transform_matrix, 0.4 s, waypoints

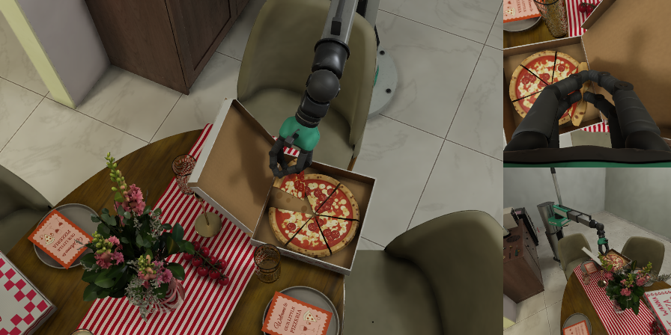R 912 -379 159, 38 -41 -83, -60 -79 12, 0, tips 18 -3 147, 18 7 148, -18 0 144, -18 -17 145. Camera 1579 -455 1425, -47 0 -88, 8 100 -5
matrix: 0.710 -0.596 0.375 0.912 -0.452 -0.794 -0.406 -0.379 0.540 0.119 -0.833 0.159; gripper: 0.000; thumb: 0.018 -0.003 0.147; index: 0.018 0.007 0.148; middle: -0.018 0.000 0.144; ring: -0.018 -0.017 0.145

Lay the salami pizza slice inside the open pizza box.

matrix: 0.711 -0.595 0.375 0.913 -0.452 -0.795 -0.405 -0.379 0.539 0.118 -0.834 0.094; thumb: 0.018 0.024 0.131; index: 0.018 -0.031 0.122; middle: -0.018 -0.028 0.124; ring: -0.018 0.015 0.128
